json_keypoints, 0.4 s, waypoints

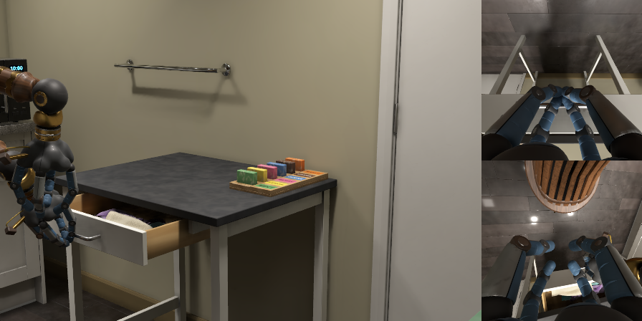R 320 -165 899, 0 20 -98, 71 69 14, 46, tips 0 -33 178, 33 0 179, 0 33 179, -33 0 179. L 491 13 731, 52 0 -85, -61 71 -37, 2, tips 0 12 179, 11 0 180, -1 -10 179, -11 1 178. Base. Camera -521 -1535 1327, 74 64 -20, 65 -76 0
{"right": {"points": [320.2, -189.9, 1016.6, 296.8, -188.3, 894.4, 343.5, -142.5, 903.9], "thumb": [0.0, -33.0, 178.4], "index": [32.7, -0.2, 178.6], "middle": [0.0, 32.7, 178.9], "ring": [-32.9, 0.1, 178.7]}, "left": {"points": [428.8, 12.5, 833.8, 484.8, 20.6, 727.4, 498.1, 5.0, 735.6], "thumb": [0.0, 11.7, 179.2], "index": [11.3, 0.4, 179.6], "middle": [-0.6, -10.0, 178.7], "ring": [-11.3, 1.2, 178.2]}, "base": [0.0, 0.0, 0.000]}

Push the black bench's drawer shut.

{"right": {"points": [320.3, -189.9, 1016.6, 296.8, -188.2, 894.4, 343.5, -142.4, 903.9], "thumb": [0.0, -32.4, 178.5], "index": [33.3, -0.2, 178.7], "middle": [0.0, 32.8, 178.8], "ring": [-32.3, 0.2, 178.9]}, "left": {"points": [476.5, 14.6, 832.9, 533.4, 21.9, 727.0, 545.5, 7.8, 734.4], "thumb": [0.0, 7.7, 177.1], "index": [6.3, 1.4, 176.6], "middle": [-2.6, -6.0, 176.7], "ring": [-8.2, -2.7, 176.3]}, "base": [-0.1, 0.0, 0.000]}
